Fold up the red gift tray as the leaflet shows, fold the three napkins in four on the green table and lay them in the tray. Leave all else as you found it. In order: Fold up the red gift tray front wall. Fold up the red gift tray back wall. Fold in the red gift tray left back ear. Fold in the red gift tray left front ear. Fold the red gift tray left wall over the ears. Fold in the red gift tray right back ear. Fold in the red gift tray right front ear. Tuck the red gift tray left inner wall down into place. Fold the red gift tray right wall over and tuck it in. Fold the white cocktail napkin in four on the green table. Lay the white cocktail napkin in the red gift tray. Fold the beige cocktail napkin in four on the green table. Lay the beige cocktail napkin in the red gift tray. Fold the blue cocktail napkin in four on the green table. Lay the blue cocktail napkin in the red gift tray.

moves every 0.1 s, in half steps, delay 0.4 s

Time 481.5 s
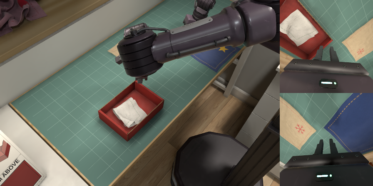C552 R563728509477597489597524505020e652642505 L503720439497598517495483598023e502610362

R466508500502536492496 L506516553497466496496
R467510498504534493500 L506520553498466499500
R469510499503534495500 L505522550498466499500
R470510497503534495500 L503522549498468499500
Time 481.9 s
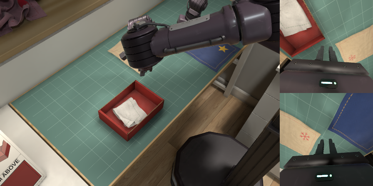C552 R554729510481598496596518478016e641645501 L505723451495599514468485594017e504617377

R472510497504532493497 L505524546498470499497
R474512497503528495500 L505524541498474499500
R476512498502526496500 L501522537498476499500
R480514499500522496500 L502522530500480500500
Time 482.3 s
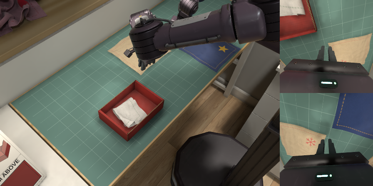C552 R547732510486599502587514453012e632646497 L506728463493599510445488582013e510623390

R483514498502516496500 L502524522500486500500
R490512497501510498500 L500524513500492500500
R496514498501506498500 L499520506500496500500
R497516501 L502520501
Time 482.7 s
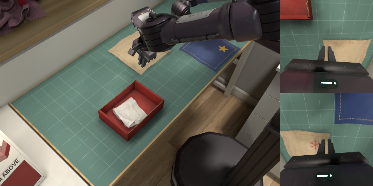C552 R541735509490599506578511438009e625646494 L506733471493599508431489572009e516626400

R500520500 L501522498
R501524498 L499522497
R503526499 L501522498
R500520500 L504518497
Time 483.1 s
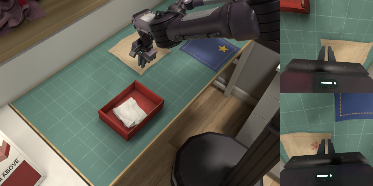C552 R539738510493600507573510433009e619645491 L506739474493599507427490568009e522628407

R501512498 L502510496
R503504499 L501502498
hold
hold
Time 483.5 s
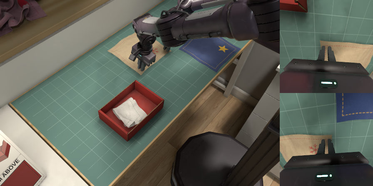C552 R539744510493600507573510433009e616644490 L505745474493599507427490568009e527631411

hold
hold
L503496495
R504496497 L502496492
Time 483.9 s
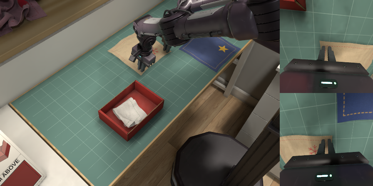C552 R539746510493599507573510433009e614644489 L505746475492599507427490568009e530631413

hold
hold
L505494496
hold
R502498496 L502496496
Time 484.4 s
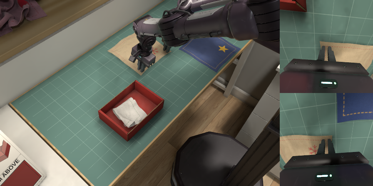C552 R539745510493599507573510433009e615644489 L505746474492599507427490568009e529631412

L502498496
R504500497 L502500496
R503500499 L502502496
R501500498
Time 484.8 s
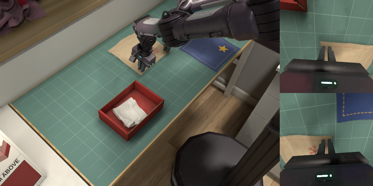C552 R539746510493599507573510433009e615644489 L505746474492599507427490568009e529631411

R501500498 L504500497
L502502496
R501502498
hold
